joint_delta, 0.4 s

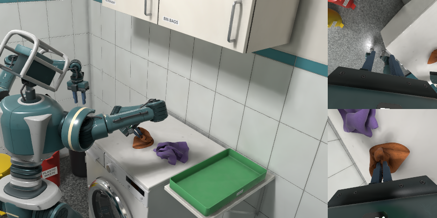R joints 107 52 -126 122 -131 80 28, 473 -297 912, 49 -38 -78, -62 48 -62, 5. L joints 109 24 -105 86 -70 82 -120, 498 78 1019, 0 -7 -100, 2 -100 7, 40. Torso joints 379. Base. Camera -936 -855 1854, 85 26 -46, 32 -94 6

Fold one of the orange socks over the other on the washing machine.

R464480490514449518556517 B500500500
